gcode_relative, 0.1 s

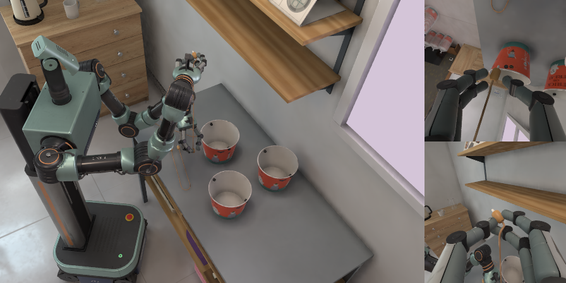R 519 80 691, 7 98 -17, 100 -7 0, 0, tips 0 -4 143, 12 18 148, -12 -2 142. L 525 67 219, 34 -69 -64, 75 60 -26, 22, tips 0 20 146, 12 -19 146, -12 -19 147. Base. Camera 637 -1000 1576, -2 63 -77, 100 8 4

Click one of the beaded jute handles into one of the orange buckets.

T2 G91 G1 X0.0 Y0.0 Z0.0 A0.0 B0.0 C0.0 S13.5
T2 M100 (thumb) 0.0 -1.6 0.0
T2 M100 (index) 0.0 1.6 0.0
T2 M100 (middle) 0.0 1.5 0.0
